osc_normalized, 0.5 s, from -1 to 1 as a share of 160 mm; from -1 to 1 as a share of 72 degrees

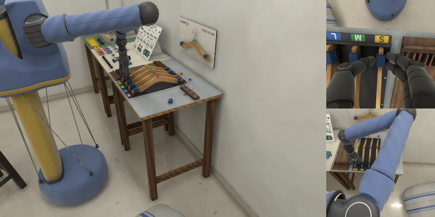R 547 -17 869, 1 0 -100, -3 100 0, 26, tips 0 -25 176, 15 24 178, -15 24 178. Base. Camera 152 -1672 1651, 32 78 -54, 91 -40 -4

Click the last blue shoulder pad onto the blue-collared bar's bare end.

[0.018, -0.051, 0.193, 0.001, 0.001, 0.017, 0.59, 0.000, -0.008, 0.006, 0.000, 0.009, 0.000, 0.000, 0.016, 0.000, 0.000, 0.000, 0.000]
